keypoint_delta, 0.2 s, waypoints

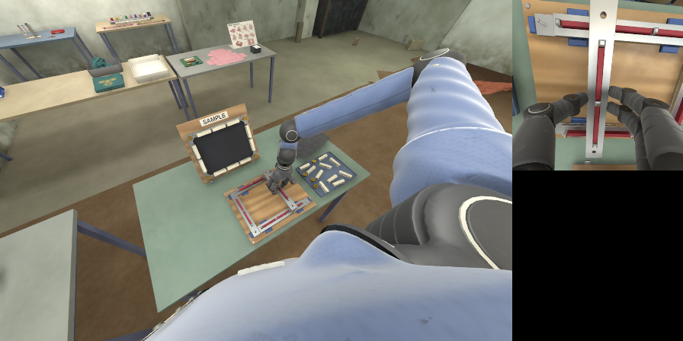R 118 785 481, -3 100 -2, -85 -4 -52, 30, tips 0 -27 176, 15 26 178, -15 26 178. Base. Camera 872, 0 80 60, 100 0 0

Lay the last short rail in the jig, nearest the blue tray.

R554507530489500495515502510t500518494i500487496m500486495 B500500500
